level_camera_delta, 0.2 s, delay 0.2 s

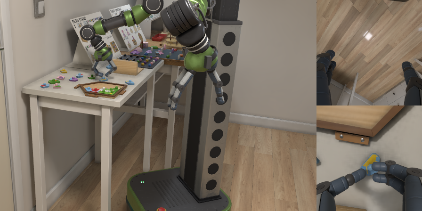R -241 568 1897, 5 100 0, -100 5 -1, 10, tips 0 -14 130, 12 13 131, -12 13 130. L 125 348 982, 0 100 0, 92 0 38, 126, tips 0 75 145, 12 -74 147, -12 -74 147. Base. Camera 589, 2 35 94, 100 -6 0

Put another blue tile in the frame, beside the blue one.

R500514500500499499499t500500500i500500500m500500500 L500500500500500500500 B500500500
